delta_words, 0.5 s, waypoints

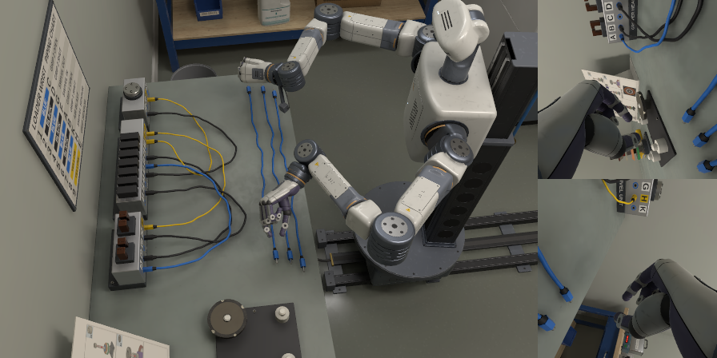R -85 1212 1270, -17 54 82, -99 -9 -14, 9, tips 15 29 124, 15 64 125, 6 44 74, -10 40 66, -22 39 59. L 0 1212 666, 6 54 -84, 99 9 13, 8, tips 15 -30 125, 15 -64 125, 6 -43 74, -10 -40 66, -21 -39 59. Base. Camera 1322, -1 82 57, 100 2 0

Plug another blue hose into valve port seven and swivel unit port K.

R left 2 down 103 near 3 close 1t500500500i500501500m500500499r500500500l500500500 L left 3 down 103 away 4 open 1t500501500i500500500m500500500r500500500l500500500 B500500500
